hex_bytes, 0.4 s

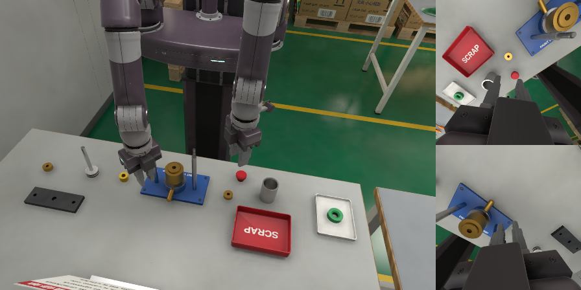R -171 660 511, 0 100 1, -77 1 -64, 19. L 86 599 547, 0 100 1, -49 -1 87, 34. Base. Camera 1596, 3 71 70, 100 -5 0

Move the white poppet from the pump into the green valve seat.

80A6186A9800800800369800800800800800800A34800800800
